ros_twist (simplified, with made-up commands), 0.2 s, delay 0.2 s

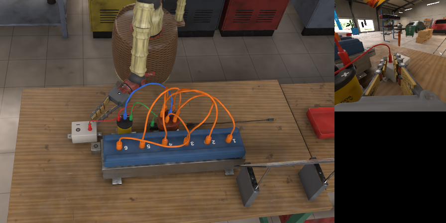R 576 -316 913, 65 -74 -15, -75 -66 0, 19. Base. Camera 1589 -351 2262, -59 21 -78, 20 97 11

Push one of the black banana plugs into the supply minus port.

twist: {linear: {x: -0.121, y: 0.229, z: 0.056}, angular: {x: 0.88, y: -0.83, z: -0.64}}
gripper: {position: 0.038}
cmd_vel: {linear: {x: 0.000, y: 0.000}, angular: {z: 0.00}}
